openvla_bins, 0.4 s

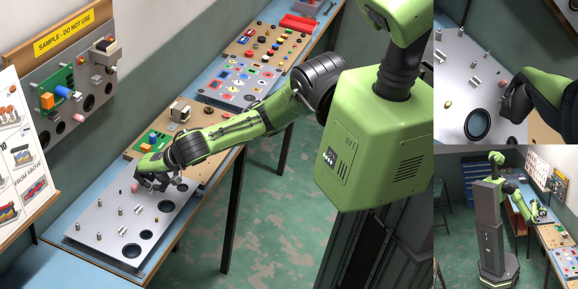R -173 116 1386, -7 69 72, -91 -34 23, 0, tips 17 35 106, 19 55 109, 6 44 74, -10 41 66. Base. Camera 1011, 8 -77 -63

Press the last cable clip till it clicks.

128 133 133 126 128 127 0 128 130 128 128 129 128 128 128 128 128 128 128 128 128 128
